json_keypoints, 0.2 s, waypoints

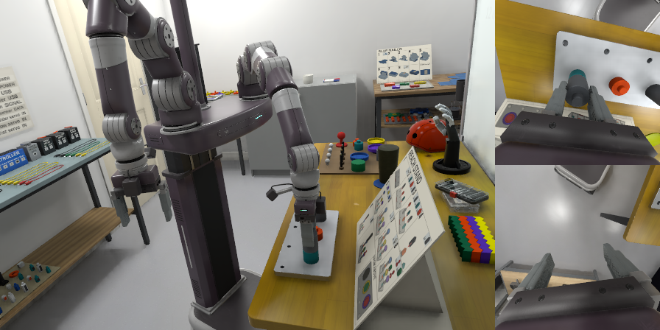R 174 -445 982, 0 -1 -100, 78 62 0, 94. L 446 -158 834, 1 -1 -100, -34 94 -1, 41. Base. Camera 838 -824 1364, -61 70 -37, 79 60 -13
{"right": {"points": [173.7, -444.0, 1101.6, 129.2, -480.3, 981.8, 218.4, -409.4, 981.4]}, "left": {"points": [444.9, -157.1, 953.5, 435.2, -129.5, 833.1, 456.2, -187.2, 833.9]}, "base": [0.0, 0.0, 0.000]}

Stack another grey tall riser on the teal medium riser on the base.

{"right": {"points": [173.9, -443.7, 1101.6, 129.4, -480.2, 981.9, 218.7, -409.3, 981.4]}, "left": {"points": [444.9, -156.8, 952.5, 433.4, -124.1, 832.2, 457.7, -191.0, 832.8]}, "base": [-0.1, 0.0, 0.000]}
